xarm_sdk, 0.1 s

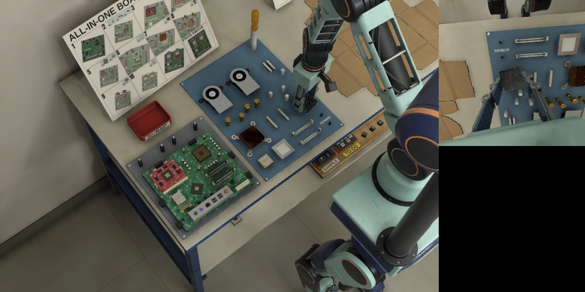R 417 -64 49, 0 0 -100, -19 98 0, 49. Base. Camera -185 678 1521, 38 -27 -88, -61 -80 -2
arm.set_servo_cartesian([417.3, -64.2, 48.9, -179.8, 0.1, -168.8])
arm.set_gripper_position(300)
base.move(0.0, 0.0, 0.0)

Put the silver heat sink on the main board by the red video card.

arm.set_servo_cartesian([418.1, -55.7, 83.0, -179.9, 0.0, -168.8])
arm.set_gripper_position(249)
base.move(0.0, 0.1, 0.0)
